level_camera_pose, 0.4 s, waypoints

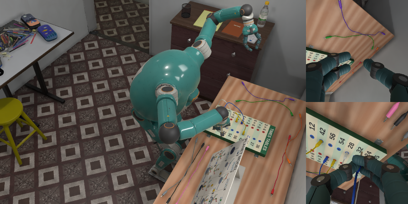R 377 1286 1055, 21 90 39, -98 22 3, 0, tips 0 -4 144, 12 0 144, -12 12 147. L 627 1113 1545, 30 86 -41, 95 -29 9, 21, tips 0 19 145, 12 -19 147, -12 -18 146. Base. Camera 2193, 0 72 69, 100 0 0
R594821514521590539402522503000t500500500i500500500m500500500 L657778636530586459595471509021t500500500i500500500m500500500 B500500500

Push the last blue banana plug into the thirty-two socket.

R603835533521583551402519510000t500518489i500489494m500478489 L657779636530586459595472509021
